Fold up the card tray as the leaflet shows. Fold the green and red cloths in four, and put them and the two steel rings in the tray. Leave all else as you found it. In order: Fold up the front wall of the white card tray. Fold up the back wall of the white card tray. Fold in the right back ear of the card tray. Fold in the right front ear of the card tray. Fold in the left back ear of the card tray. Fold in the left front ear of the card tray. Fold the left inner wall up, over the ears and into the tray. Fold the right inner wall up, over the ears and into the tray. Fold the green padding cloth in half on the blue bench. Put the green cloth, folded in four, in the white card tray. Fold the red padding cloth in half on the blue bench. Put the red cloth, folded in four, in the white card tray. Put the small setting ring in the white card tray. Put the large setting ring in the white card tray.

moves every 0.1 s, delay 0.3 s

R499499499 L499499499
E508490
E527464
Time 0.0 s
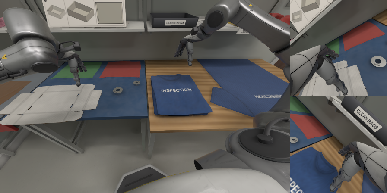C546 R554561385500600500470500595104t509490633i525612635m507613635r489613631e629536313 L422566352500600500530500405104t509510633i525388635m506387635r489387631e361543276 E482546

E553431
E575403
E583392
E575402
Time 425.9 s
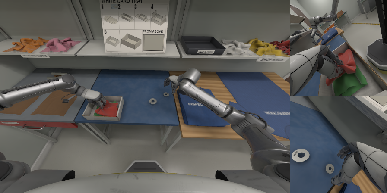C550 R546632380498600506459493591075t511506634i525596635m507597635r489596632e617604292 L422641348515599500401515505000t518456633i529444636m505444636r489448632e354561281 E500550

Lt503471486
L500499499500500501500t503471486
Lt503471486
Lt503471486
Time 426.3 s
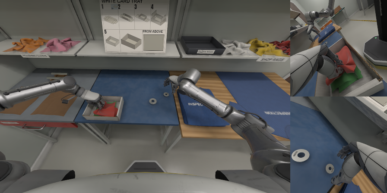C550 R546632380498600506459493591075t511506634i525596635m507597635r489596632e617604291 L419644348509600500401509505000t518456633i529444636m505444636r489448632e354561281 E500550

Lt503471486
L500499499500500501500t502477490i493514494m500507496r500497500
L498499499500500502500t499496497i496500498m501494498r500489501
L497499499501500503500t497515501i498485500m501486500r500478501
L497499499501500504500t497520501i500482499m501480500r500483500
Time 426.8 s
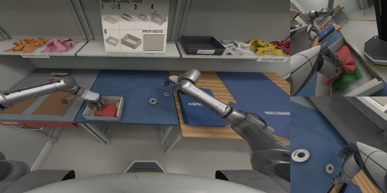C550 R546632380498600506459493591075t511506634i525597635m507597635r489596632e617604292 L419644348508600500400508505000t518456633i529444636m505444636r489448632e354561281 E500550

L496498499500500504500t496521501i499481499
L496498500500500504500t498510501i499491500r500493499
L497499500500500504500t500503500
L497499499500500504500t500499500i500501500
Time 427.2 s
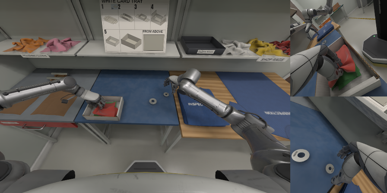C550 R546632380498600506459493591075t511506634i525596635m507597635r489596632e617604292 L417645348504600500400504505018t516466634i525432636m506431635r489430632e354560281 E500550

L497499499500500504500
L497499499501500504500
L497499499501500504500
L497499499500500503500
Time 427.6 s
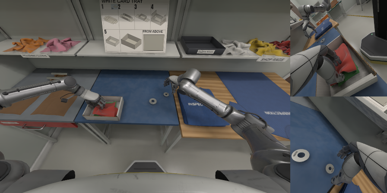C550 R546632380498600506459493591075t511506634i525596635m507597635r489596632e617604292 L415644348499600500400499505037t514476634i525423635m507423636r489423631e354559282 E500550

L496499500500500503500
L496499500500500504500
hold
hold
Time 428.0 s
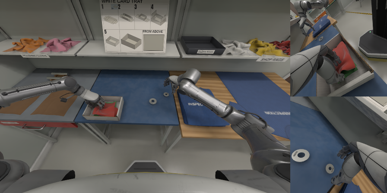C550 R546632380498600506459493591075t511506634i525597635m507597635r489596632e617604292 L414644348494600501400494505036t514475634i525423635m507423636r489423631e354558282 E500550

hold
L502484499t500501500i500499500m500499499r500498500e500490502
L503469499500500498500t499505500i500495500m500496499r500495500
L502463500500499497500t499508500i500492500m500492500r500492500
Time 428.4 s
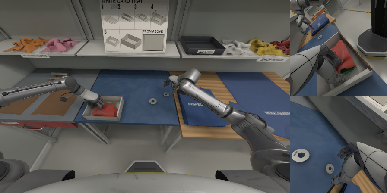C550 R546632380498600506459493591075t511506634i525597635m507597635r489596632e617604292 L412645348490599500401490505036t514475634i525423635m507423636r489423631e354558282 E500550

L501467501500497497500t499508500i500493500r500493500
L499476505500493498500
L497484508500489498500m500498500r500498500
L495489509500486498500
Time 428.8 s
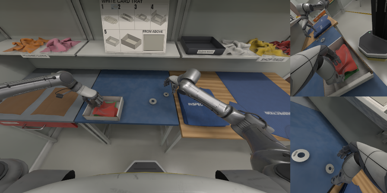C550 R546632380498600506459493591075t511506634i525596635m507597635r489596632e617604291 L413635349492600501400492504044t514479634i525419635m507419635r489418631e353552281 E500550

L495490509501486498500
L495490509501487498500
L495490509501487498500
L496490510501486499500
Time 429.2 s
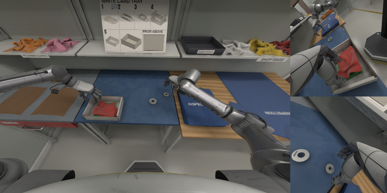C550 R546632381498600506459493591075t511506634i525596635m507597635r489596632e617604292 L412627351495600500400495492053t513484634i525415635m507415635r489414631e352548278 E500550

L496490510501486499500
L495490510501486498500
L495491508501487498500
L497494504
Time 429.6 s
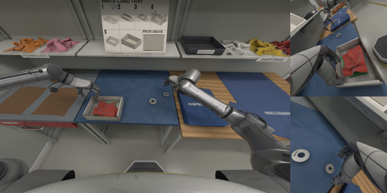C550 R546632381498600506459493591075t511506634i525596635m507597635r489596632e617604292 L410624356498600500404498472053t513484634i525415635m507414635r489414631e351546276 E500550

L500497501500498500500
hold
hold
L507499499502495498500t500501500i500498500m500498500r500498500
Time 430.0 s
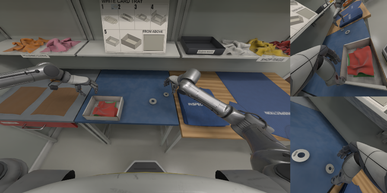C550 R546632381498600506459493591075t511506634i525596635m507597635r489596632e617604292 L407620360500600500411500454053t513484634i525415635m507414635r489414631e350544274 E500550

L514498499504489496500t499505500i500494500m500495500r500495500e498496494
L517498498505487495500t499508500i500491500m500492500r500492500e498497494
L517498499506487495500t498510500i500490500m500490500r500490500e498499494
L517499499506487495500t498511500i500489500m500489500r500489500
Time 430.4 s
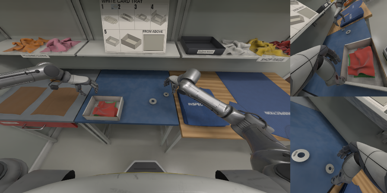C550 R546632380498600506459493591075t511506634i525597635m507597635r489596632e617604291 L408620360501600501413501451054t513484634i525415635m507414635r489414631e350544274 E500550

L517498499505488495500t498511500i500489500m500489500r500489500
L518498498505488495500t498511500i500489500m500489500r500489500
L518498499506488494500t498511499i500490500m500489500r500490500
L518499498506487494500t499508499i500495500m500491500r500492500
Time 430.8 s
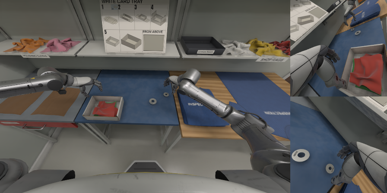C550 R546632381498600506459493591075t511506634i525596635m507597635r489596632e617604292 L415620361506599508423510437072t511493634i525405635m507405635r489404631e349543271 E500550

L518500498505487495500i500497500r500495500
L518501498506487496500i500498500
L519501498507488496500
L519503497507488497500
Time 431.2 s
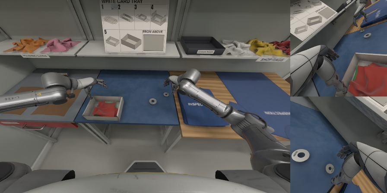C550 R546632381497600506459493591075t511506634i525597635m507597635r489596632e617604292 L423619361513598517438521424103t509509633i525390635m507389635r489389632e348552267 E500550

L520504496507487497500
L520504496508487498500
L520504496508487498500
L520505496507487498500
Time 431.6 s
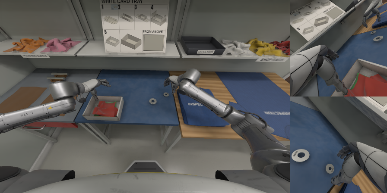C550 R546632381497600506459493591075t511506634i525597635m507597635r489596632e617604292 L431619361514595528455531417104t509510633i525389635m507387635r489387632e349571264 E500550

L520505496507487499500e528550503
L521505496507488499500e531548503
L521505496507488498500e534547502
L521505497507487498500e537544502
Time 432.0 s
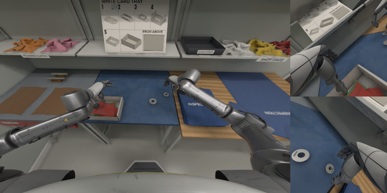C550 R546632381497600506459493591075t511506634i525596635m507597635r489596632e617604292 L438621360512591539470541414104t509510633i525389635m507387635r489387632e357594262 E500550

L520505497507488499500
L513503497504493500500
hold
hold
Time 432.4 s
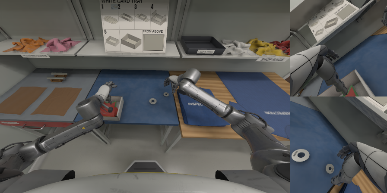C550 R546632381498600506459493591075t511506634i525596635m507597635r489596632e617604292 L447623359506586551490551415104t509510633i525389635m507387635r489387632e371613263 E500550

L499500499500500500500
hold
L500500499
L500505499
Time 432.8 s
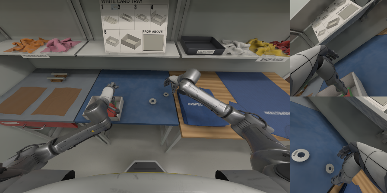C550 R546632381497600506459493591075t511506634i525597635m507597635r489596632e616604292 L450624359503584554496554416104t509510633i525389635m507387635r489387632e377619263 E500550

L500511498
L500515498
L500515498
L500515498
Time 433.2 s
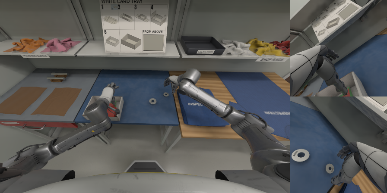C550 R546632381497600506459493591075t511506634i525596635m507597635r489596632e616604292 L450625359503584554496554416104t509510633i525389635m507387635r489387632e377620262 E500550

L500515498e501503494
L500515498e501503494
L499514498e502503494
L500508498e501502496
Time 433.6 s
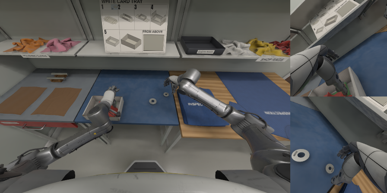C550 R546632381497600506459493591075t511506634i525596635m507597635r489596632e617604292 L450630358502584554496554416104t509510633i525389635m507387635r489387632e378622258 E500550

hold
L500499499
hold
hold
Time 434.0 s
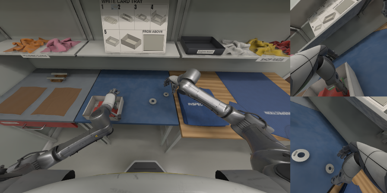C550 R546632381497600506459493591075t511506634i525597635m507597635r489596632e617604292 L450637358502584554496554416104t509510633i525389635m507387635r489387632e379623255 E500550

hold
hold
L499499499
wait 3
L501503500
L501506500
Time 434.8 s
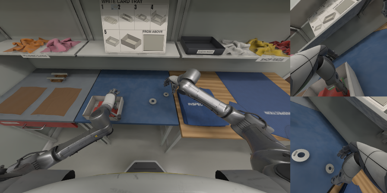C550 R546632381497600506459493591075t511506634i525596635m507597635r489596632e617604292 L450637358503584554496554416104t509510633i525389635m507387635r489387632e379623255 E500550

L501507500
L500508499
L500508499
L501507500
L501507500
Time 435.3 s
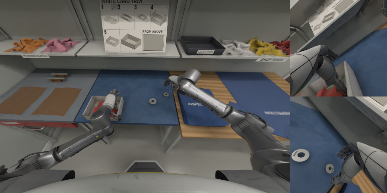C550 R546632381497600506459493591075t511506634i525596635m507597635r489596632e616604292 L450639358503584554496554416104t509510633i525389635m507387635r489387632e380624255 E500550

L501507500
hold
L500501499
hold
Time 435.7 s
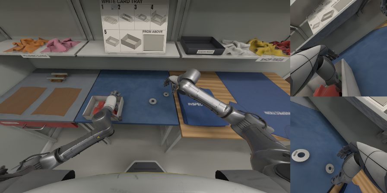C550 R546632381497600506459493591075t511506634i525596635m507597635r489596632e617604292 L450643358503584554496554416104t509510633i525389635m507387635r489387632e381625253 E500550

hold
hold
L500499503
L500499506
L500499508e500499509
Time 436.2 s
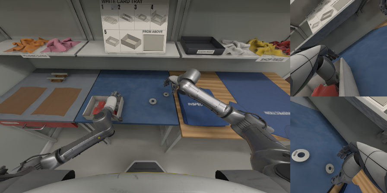C550 R546632381497600506459493591075t511506634i525597635m507597635r489596632e616604292 L450644358503584554496554416104t509510633i525389635m507387635r489387632e381625253 E500550

L500499507e500499509
L500499507e501499507
L500499507e502499507
L500499507e502500507
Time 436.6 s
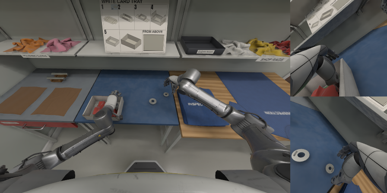C550 R546632381497600506459493591075t511506634i525596635m507597635r489596632e616604292 L450644361503584554496554416104t509510633i525389635m507387635r489387632e381625255 E500550

L500499507e502500507
L500499507e502500507
R500499499 L500499506e502499507
L500499503e501500505
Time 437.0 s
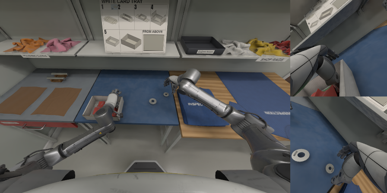C550 R546632381497600506459493591075t511506634i525596635m507597635r489596632e616604292 L450644365503584554496554416104t509510633i525389635m507387635r489387632e382625258 E500550

Le501500503
hold
hold
L500493499
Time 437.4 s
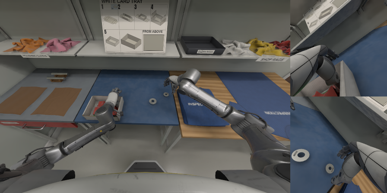C550 R546632381497600506459493591075t511506634i525596635m507597635r489596632e617604292 L450644367503584554496554416104t509510633i525389635m507387635r489387632e382624260 E500550

L500487499
L500484499
L500482498
L500475498e495492511
L500467499e492488515
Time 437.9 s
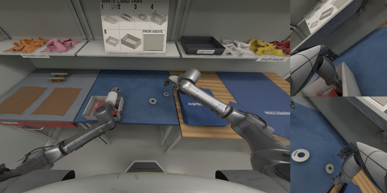C550 R546632381497600506459493591075t511506634i525596635m507597635r489596632e617604292 L450641367503584554496554416104t509510633i525389635m507387635r489387632e382624261 E500550

L497467499500502500500e489484515
L493471498498504501500e484480512
L489480498496507501500e477473508
L486488498494510502500
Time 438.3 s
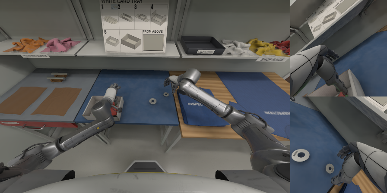C550 R546632381497600506459493591075t511506634i525596635m507597635r489596632e617604292 L450633366503584554496554416104t509510633i525389635m507387635r489387632e380621265 E500550

L484493498494512502500
L483494498494512502500
L483494498493512502500
L483494498493512502500
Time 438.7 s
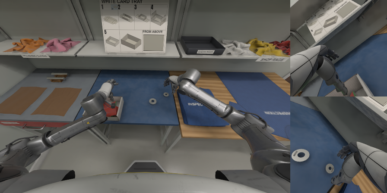C550 R546632381497600506459493591075t511506634i525596635m507597635r489596632e617604292 L446623366506587549486550414104t509510633i525389635m507387635r489387632e370610268 E500550

L483494498493512502500
L483494498493511502500
L483494498493511501500
L484494498494512501500
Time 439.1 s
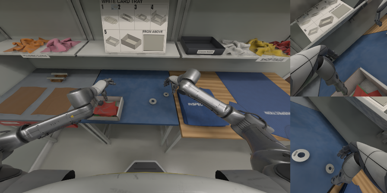C550 R546632381497600506459493591075t511506634i525597635m507597635r489596632e617604292 L439621365511591539469540414104t509510633i525389635m507387635r489387632e358592267 E500550

L484495498494512502500
L484497498494512504500
L485497499494512504500
L486497499495511504500
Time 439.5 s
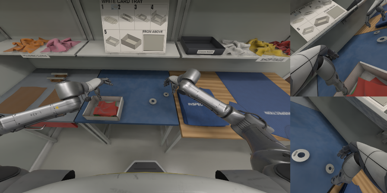C550 R546632381498600506459493591075t511506634i525596635m507597635r489596632e617604292 L432619364514595528454531417104t509510633i525389635m507387635r489387632e351572267 E500550

L486498499495511505500
L486499499495511505500
L485498499495511505500
L486498499495512506500
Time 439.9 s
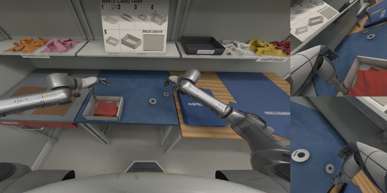C550 R546632381498600506459493591075t511506634i525597635m507597635r489596632e617604292 L426619364513598518438522424104t509510633i525389635m507387635r489387632e349554270 E500550

L487498499495512506500
L488498498494512505500
L487499498494512505500
L488499498495511505500
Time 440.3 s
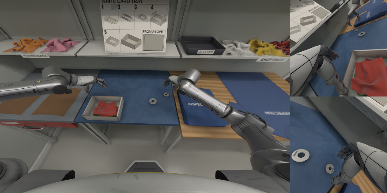C550 R546632381498600506459493591075t511506634i525596635m507597635r489596632e617604292 L419619364507599510425512435104t509510633i525389635m507387635r489387632e350542274 E500550

L493498499497507503500
hold
L501499499
hold
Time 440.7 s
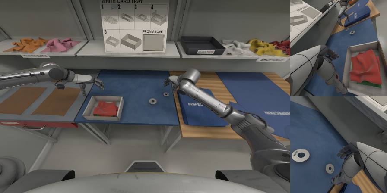C550 R546632380498600506459493591075t511506634i525596635m507597635r489596632e617604291 L413619363501600502414502448104t509510633i525389635m507387635r489387632e351541277 E500550

hold
hold
hold
L501500499
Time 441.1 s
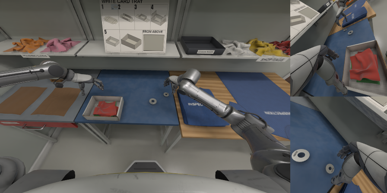C550 R546632380498600506459493591075t511506634i525597635m507597635r489596632e617604291 L412619363500600500413500450104t509510633i525389635m507387635r489387632e352541278 E500550

hold
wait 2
L507499499502495499500
L513499499504491497500
L515499498505489495500
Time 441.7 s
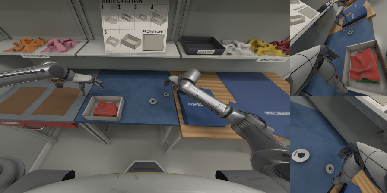C550 R546632380498600506459493591075t511506634i525596635m507597635r489596632e617604291 L412619363500600500413500450104t509510633i525389635m507387635r489387632e352541278 E500550

L515499499505489495500
L515500499505489495500
L515500499505489495500
L516500498505489495500
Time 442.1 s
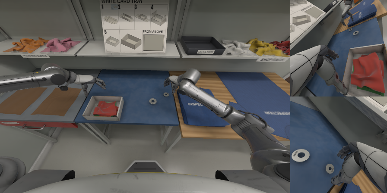C550 R546632380497600506459493591075t511506634i525596635m507597635r489596632e617604291 L417619363505600506421507440104t509510633i525389635m507387635r489387632e351541276 E500550

L516500498505489495500
L516500498505489495500
L515500499505489495500e500532496
L515501499506488495500e501536495
